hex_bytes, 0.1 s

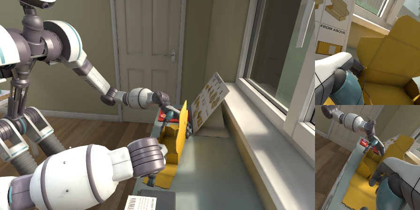R 1 495 540, 6 98 20, 30 -21 93, 36, tips 22 19 142, 23 97 144, 8 54 93. L 97 509 845, -17 57 -80, -98 0 21, 111, tips 15 8 152, 30 -123 154, 7 -123 155. Base. Camera 1346, 1 39 92, 100 -1 0

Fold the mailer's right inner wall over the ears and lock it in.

80B7F78508017FB80DB14800800800800800800800800800800800800800800800311800800800800800800800800800800800800
